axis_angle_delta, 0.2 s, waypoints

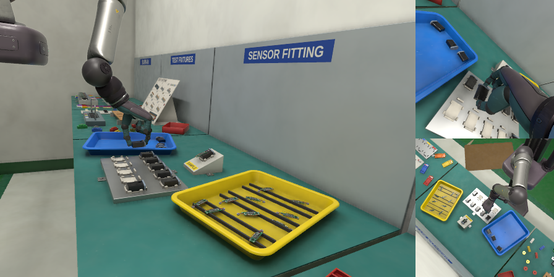R 393 9 882, 3 0 -100, 100 7 3, 23, tips 15 20 124, 15 71 126, 6 45 62, -10 43 56, -22 42 51. Base. Camera 208 -797 1096, 46 86 -23, 89 -46 7

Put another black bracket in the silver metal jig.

position: -2.7 -7.9 0.0; rotation: -0.08 0.43 -0.90 2.2; gripper: 0.8; thumb: 0.1 1.1 -0.2; index: 0.1 -1.1 -0.2; middle: 0.0 0.0 0.0; ring: 0.0 0.0 0.0; little: 0.0 0.0 0.0
base: 0.0 0.0 0.0
